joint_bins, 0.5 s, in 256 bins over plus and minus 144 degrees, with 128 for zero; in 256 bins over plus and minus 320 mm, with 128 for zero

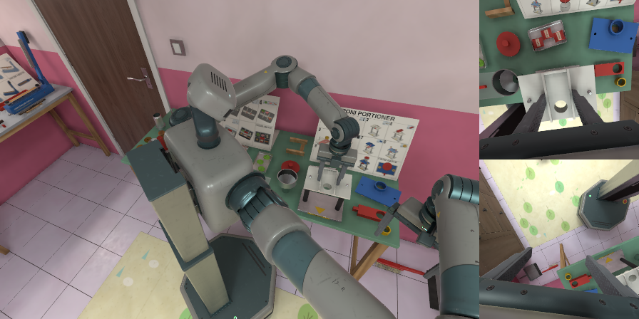R joints 32 108 -16 128 -67 93 -148, 347 -492 317, 0 0 -100, 0 100 0, 128. L joints 105 -5 -99 97 103 -78 135, 469 -157 197, 0 0 -100, 58 -82 0, 61. Torso joints 702. Base. Camera -127 -495 987, 34 60 -73, 83 -56 -7

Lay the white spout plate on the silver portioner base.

128 128 128 128 128 128 128 255 127 128 127 128 127 129 128 103 128 128 128 128
